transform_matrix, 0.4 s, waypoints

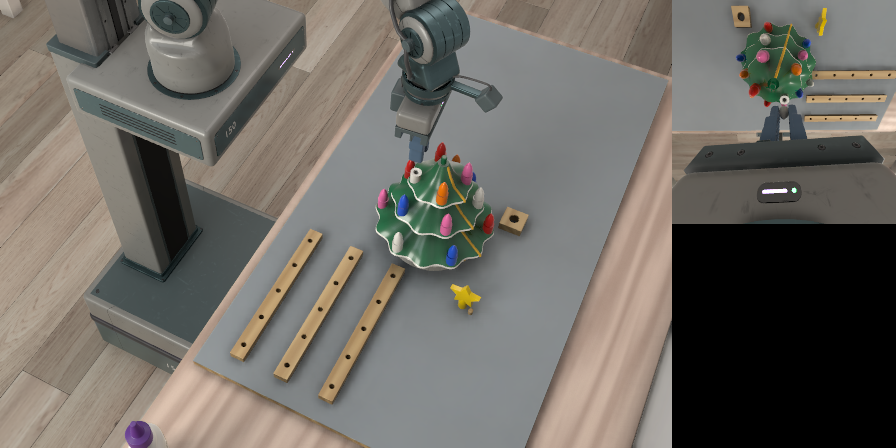R 528 -92 228, 0 0 -100, 9 -100 0, 12. Base. Camera 786 -860 1155, -27 52 -81, 89 46 0
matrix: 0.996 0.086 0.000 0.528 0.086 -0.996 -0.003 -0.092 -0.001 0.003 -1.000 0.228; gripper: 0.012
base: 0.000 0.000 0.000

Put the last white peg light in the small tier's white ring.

matrix: 0.996 0.086 0.000 0.528 0.086 -0.996 -0.003 -0.094 0.000 0.003 -1.000 0.209; gripper: 0.009
